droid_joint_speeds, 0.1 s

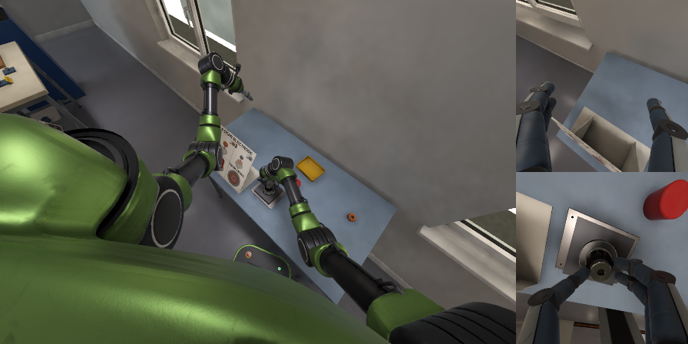R joints -36 21 66 30 -71 116, 491 121 959, 0 -11 -99, 6 -99 11, 34, tips 0 -26 145, 12 25 146, -12 25 147. L joints 21 42 77 38 -97 67, 770 416 1261, 57 21 -80, 5 -97 -22, 126, tips 0 75 145, 12 -74 147, -12 -74 147. Torso joints 841. Camera 96 27 1829, 45 18 -88, 38 -93 0

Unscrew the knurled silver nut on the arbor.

[-0.07, -0.06, 0.10, -0.48, 0.33, 1.09, 0.73, 0.000, 0.000, 0.000, 0.000, 0.000, 0.000, 0.000, 0.000, 0.000, 0.00, 0.00, -0.01, 0.00, 0.00, 0.00, 0.00, 0.000, 0.000, 0.000, 0.000, 0.000, 0.000, 0.000, 0.000, 0.000, 0.000]
